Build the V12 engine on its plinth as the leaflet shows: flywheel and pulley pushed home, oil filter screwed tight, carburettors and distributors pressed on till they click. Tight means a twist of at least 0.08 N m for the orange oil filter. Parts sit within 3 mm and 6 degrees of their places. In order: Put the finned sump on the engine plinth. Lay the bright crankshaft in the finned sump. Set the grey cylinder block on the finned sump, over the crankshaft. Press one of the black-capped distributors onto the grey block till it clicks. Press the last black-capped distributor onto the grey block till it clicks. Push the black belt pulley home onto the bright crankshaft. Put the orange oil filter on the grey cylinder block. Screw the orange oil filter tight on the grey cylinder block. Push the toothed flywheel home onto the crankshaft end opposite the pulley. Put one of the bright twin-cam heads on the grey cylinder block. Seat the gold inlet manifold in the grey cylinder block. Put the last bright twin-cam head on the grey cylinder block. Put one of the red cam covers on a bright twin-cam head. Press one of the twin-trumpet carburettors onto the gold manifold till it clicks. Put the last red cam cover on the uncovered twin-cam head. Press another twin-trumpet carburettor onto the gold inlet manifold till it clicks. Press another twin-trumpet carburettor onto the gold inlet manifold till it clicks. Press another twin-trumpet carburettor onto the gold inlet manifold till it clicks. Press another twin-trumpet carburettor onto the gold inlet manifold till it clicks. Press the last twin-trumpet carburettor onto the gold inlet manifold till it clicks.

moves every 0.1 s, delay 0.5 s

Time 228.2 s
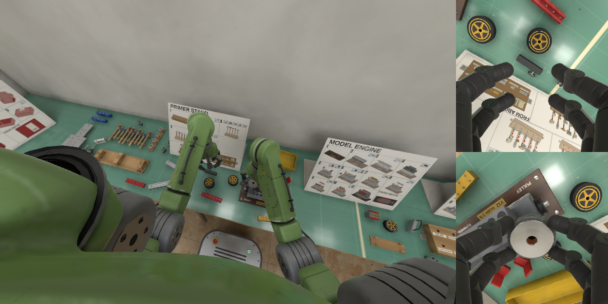C560 R530676315499600498432501573033t519475646i518524646m482525646r482475646e549636244 L481666334500600499403499475038t519527646i518473646m482474646r482527647e459619263

R500500499t500503499i500496499m500495499r500505499
Rt500499500i500501500m500501500r500499500
Rt500499500i500501500m500501500r500499500
Rt500498500i500501500m500502500r500498500
Rt500498500i500502500m500502500r500498500
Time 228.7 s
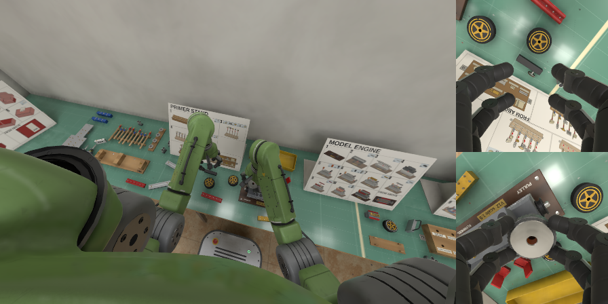C560 R530677315499600498432501573033t519475646i518524646m482525646r482475646e549636244 L481666334500600499403499475038t519527646i518473646m482474646r482527647e459619263

Rt500494500i500506500m500506500r500494500
Rt500490500i500513500m500510500r500489500
Ri500511500r500491500
Ri500507501m500506501r500494501
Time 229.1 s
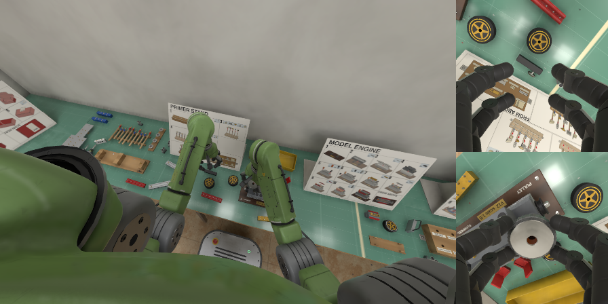C560 R530677315499600498432501573038t519473646i518527646m482528646r482472646e549636244 L481666334500600499403499475038t519527646i518473646m482474646r482527647e459619263

hold
Rt500499500
hold
hold
R500499499505500495500
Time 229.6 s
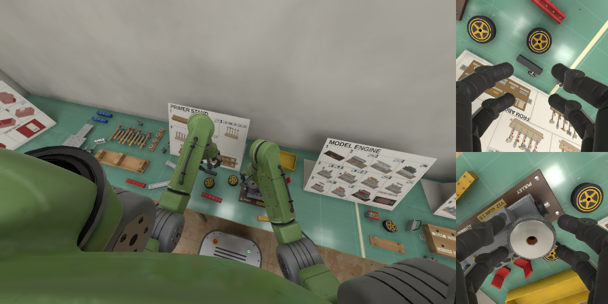C560 R530677315499600498432501573058t519463646i518537646m482536646r482463646e549636244 L481666334500600499403499475038t519527646i518473646m482474646r482527647e458619263

R500498499510500490500
R500497498513499487500
R500497498515499485500
R500497498517500482500
R500497498518500481500
R499498499519500481500
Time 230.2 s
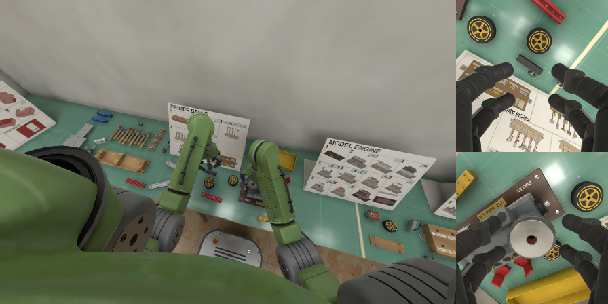C560 R530677315504600503432501573060t519462646i518539647m482538647r482461647e548637241 L481666334500600499403499475038t519527646i518473646m482474646r482527647e458619263

R499498499519499482500
R499499498518499483500
R500499498517499484500
R500500498514500485500
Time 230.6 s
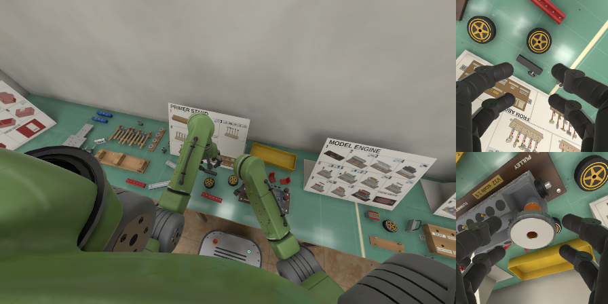C560 R531676315528593525432501573060t519462646i518539647m482538647r482461647e550640234 L481666334500600499403499475038t519527646i518473646m482474646r482527647e459619263

R499500498511500488500
R499500499507500494500
hold
hold
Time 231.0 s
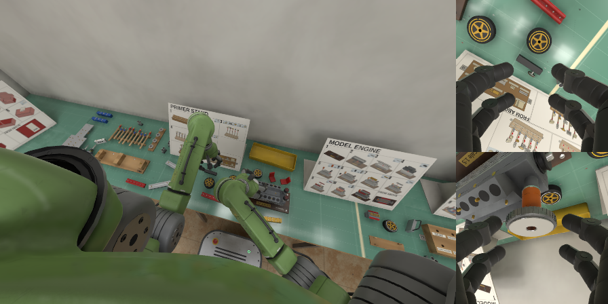C560 R531674316548575545431500573060t519462646i518539647m482538647r482461647e552642231 L481666334500600499403499475038t519527646i518473646m482474646r482527647e459619263

hold
R501500498
R501501498t500503501i500497500m500497500r500503500
R500501499t500508501i500492500m500492500r500508500
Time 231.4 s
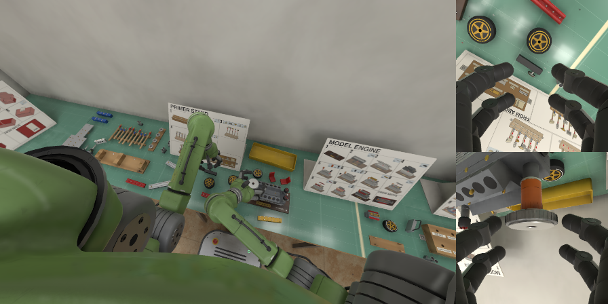C560 R531674316559558557431499572060t519462646i518539647m482538647r482461647e553643230 L481666334500600499403499475038t519527646i518473646m482474646r482527647e459619263

Rt500512501i500488500m500488500r500512500
Rt500512500i500488500m500488500r500512500
Rt500500499i500499500m500487500r500512500
Rm500487500r500513500
Rm500488500r500512500
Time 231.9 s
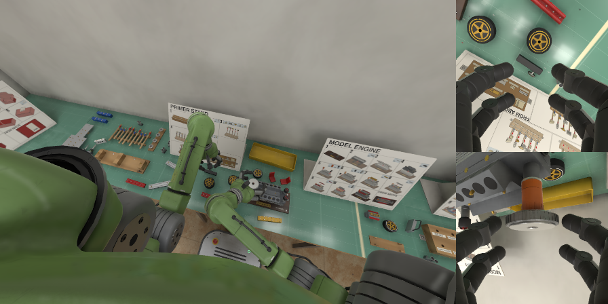C560 R531674316559558557431499572060t519462646i518538647m482538647r482462647e553643230 L481666334500600499403499475038t519527646i518473646m482474646r482527647e459619263

Rt500510499i500490498m500495498r500505498
Rt500516497i500482496m500491495r500509495
Rt500519495i500476493m500488492r500512492
Rt500517495m500489494r500511494
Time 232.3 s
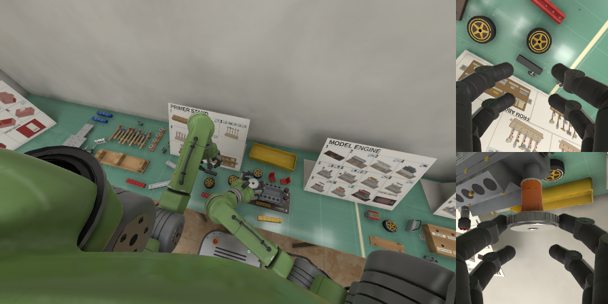C560 R531674316559558557431499572048t519470648i518533648m482525647r482474647e553643230 L481666334500600499403499475038t519527646i518473646m482474646r482527647e459619263

Rt500518495i500474493m500493497r500507497
Ri500475493r500503500
hold
hold
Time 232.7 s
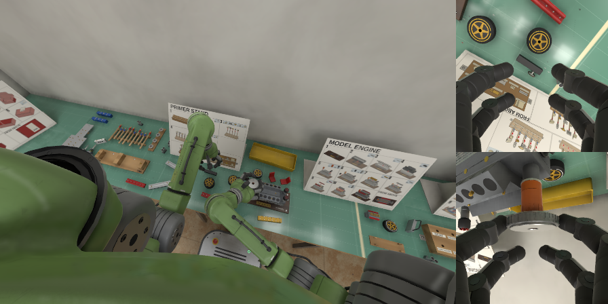C560 R531674316559558557431499572046t519471647i518533647m482512644r482487644e553643230 L481666334500600499403499475038t519527646i518473646m482474646r482527647e459619263

R504487500
R510476503
R524485510
R538501516500500499500
R547506518
R549503517498502501500
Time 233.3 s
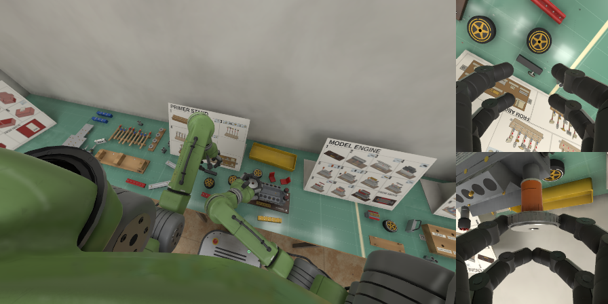C560 R531674316559558557431499572045t519471647i518533647m482506641r482493642e553643230 L481666334500600499403499475038t519527646i518473646m482474646r482527647e459619263

R549496515491510507500
R549488514484517512500
R548482514482520515500
R548480513482520516500
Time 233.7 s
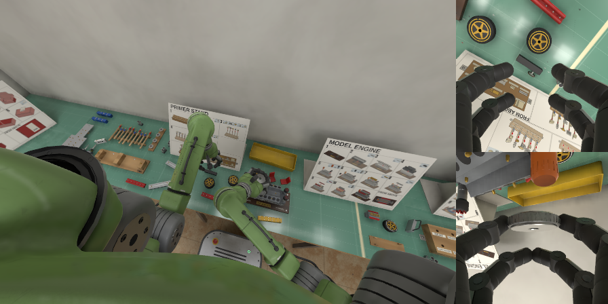C560 R541669320559558556431500572045t519471647i518533647m482506641r482493642e555643228 L481666334500600499403499475038t519527646i518473646m482474646r482527647e459619263

R549480512483520517500
R549481510484521519500
R544488503486523522500
R536498495487524525500
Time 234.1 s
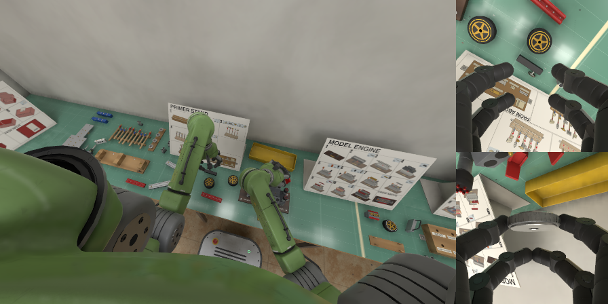C559 R565668327559573536444505583045t519471647i518533647m482506641r482493642e550641237 L481666335500600499403499475038t519527646i518473646m482474646r482527647e458619263

R521514483489523525500
R506528473492522525500
R496536467494521525500
R493538465496520524500
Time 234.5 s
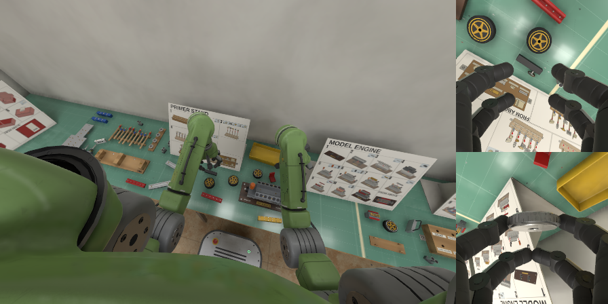C560 R583661330545589504465513593045t519471647i518533647m482506641r482493642e553633255 L481666334500600499403500475038t519527646i518473646m482474646r482527647e459619263

R492539465498520523500
R492539466500520524500
R492538467502519523500
R493536469502517521500
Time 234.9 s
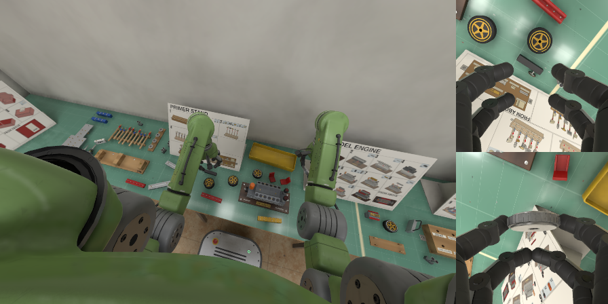C560 R591670321500598479495521598045t519471647i518533647m482506641r482493642e565622262 L480666334500600499403499475038t519527646i518473646m482474646r482527647e458619262

R493530475503514516500
R492523484503510511500
R491519492501505506500
R491516498
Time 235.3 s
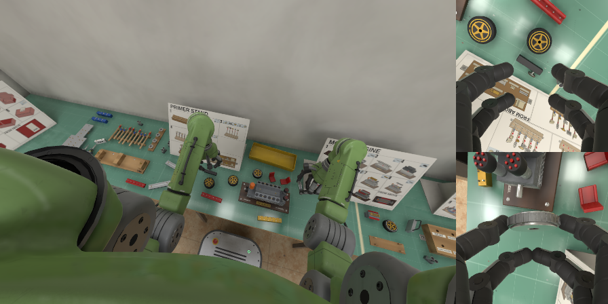C560 R587686308460590483515525596045t519471647i518533647m482506641r482493642e568632253 L481666334500600499403499475038t519527646i518473646m482474646r482527647e458619263

R494508501
R497502500
Re500483500
hold
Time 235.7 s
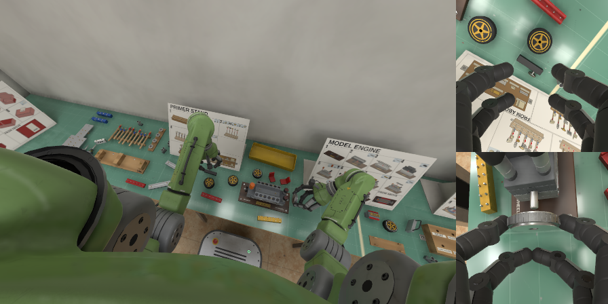C560 R583697299440580495527526593045t519471647i518533647m482506641r482493642e567639247 L480666334500600499403499475038t519527646i518473646m482474646r482527647e458619263

hold
R498499500500500499500
R496499501
R494499501
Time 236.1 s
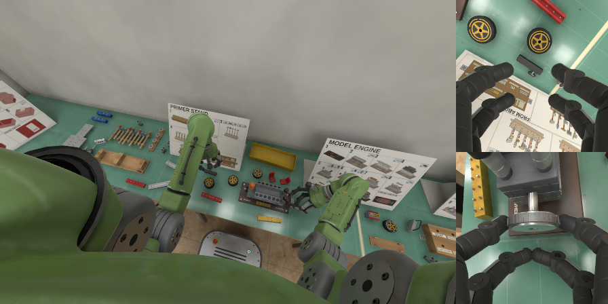C560 R581702299438579496527527592045t519471647i518533647m482506641r482493642e567641246 L481666334500600499403499475038t519527646i518473646m482474646r482527647e458619263

R495499500
R497499500
hold
hold
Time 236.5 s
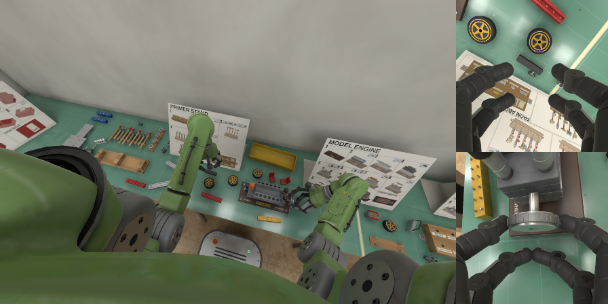C560 R580702299439579496528527592045t519471647i518533647m482506641r482493642e566641246 L481666334500600499403499475038t519527646i518473646m482474646r482527647e458619263

R499499499
hold
R497499500
R496499500
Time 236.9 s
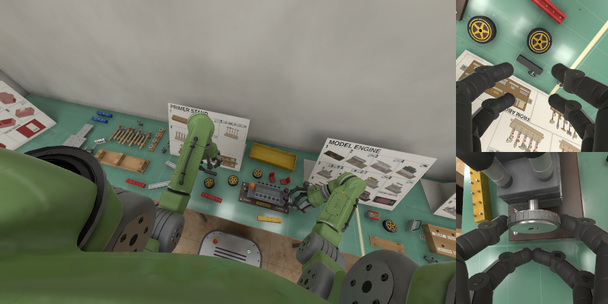C560 R579702300439579495528527592045t519472647i518533647m482506641r482493642e565642246 L481666334500600499403499475038t519527646i518473646m482474646r482527647e458619263

R495499500
R495499501
R494499501
R494499500
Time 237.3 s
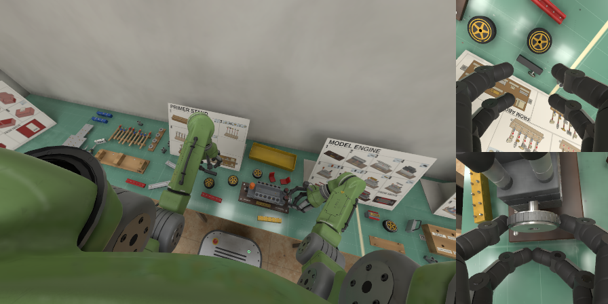C560 R578702300439579495528527592045t519472647i518533647m482506641r482493642e565642246 L481666334500600499403499475038t519527646i518473646m482474646r482527647e458619263

R495499500
R495499501
hold
R499499499
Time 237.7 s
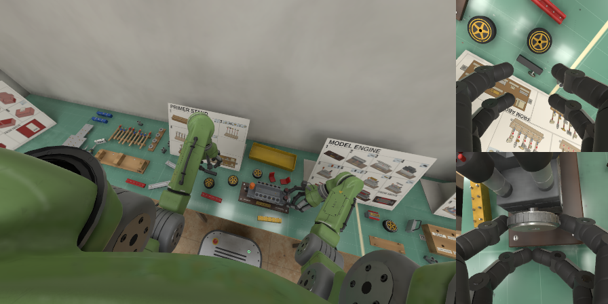C560 R576702301439579495528527592045t519472647i518533647m482506641r482493642e564642245 L481666334500600499403499475038t519527646i518473646m482474646r482527647e458619263

hold
R499499499
hold
hold
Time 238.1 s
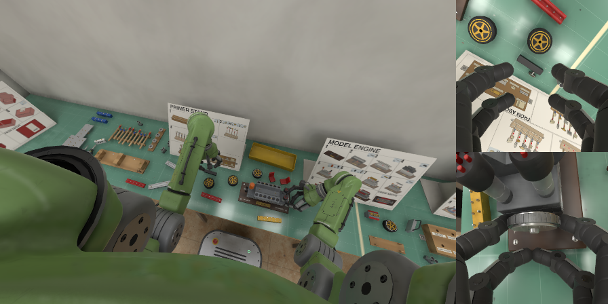C560 R575702301439579496528527592045t519472647i518533647m482506641r482493642e563642245 L480666334499600499403499475038t519527646i518473646m482474646r482527647e458619263

hold
hold
R497499500
R496499500
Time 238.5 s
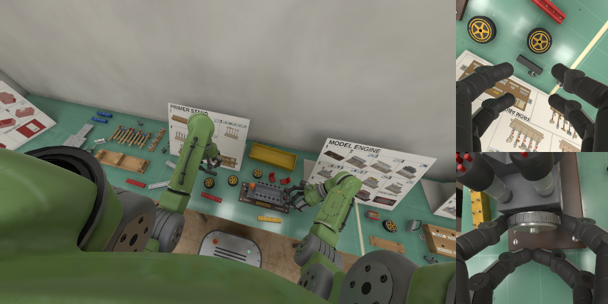C560 R576702301439579496528527592045t519472647i518533647m482506641r482493642e564642245 L481666334500600499403499475038t519527646i518473646m482474646r482527647e458619263

hold
hold
hold
R498499499500500500500
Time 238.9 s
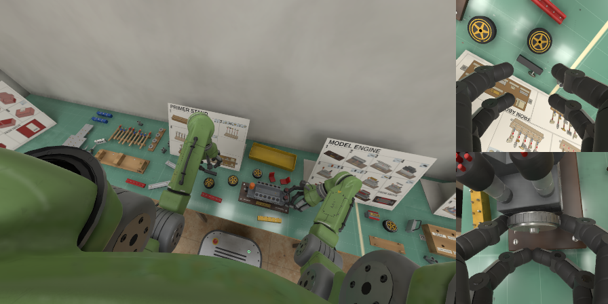C560 R575702301439579496528527592045t519472647i518533647m482506641r482493642e564642245 L480666334500600499403499475038t519527646i518473646m482474646r482527647e458619263

hold
hold
hold
Rt500514496i500478494m500497499
Rt500506499i500491499m500499500r500501500
